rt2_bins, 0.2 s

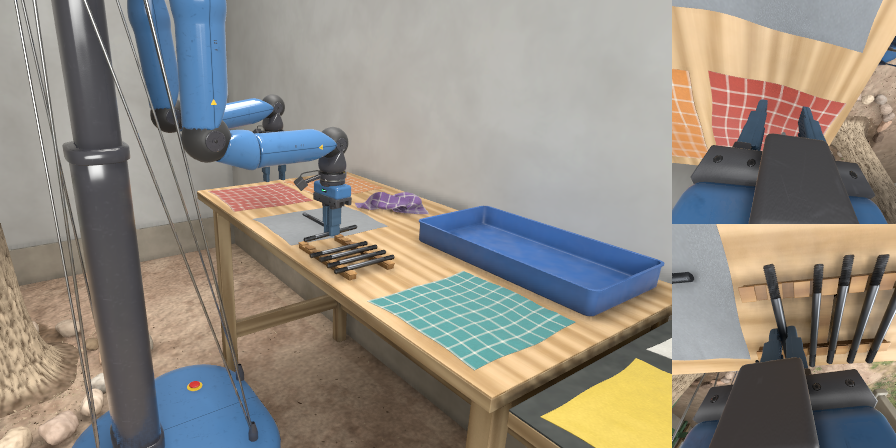R 376 -198 55, 0 0 -100, 11 -99 0, 11. L 420 221 101, -1 0 -100, -100 0 1, 45. Base. Camera -265 -1200 478, 52 79 -32, 84 -54 1

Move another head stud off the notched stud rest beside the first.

0 130 137 129 128 128 146 254 128 128 128 128 128 128 133 128 128 128
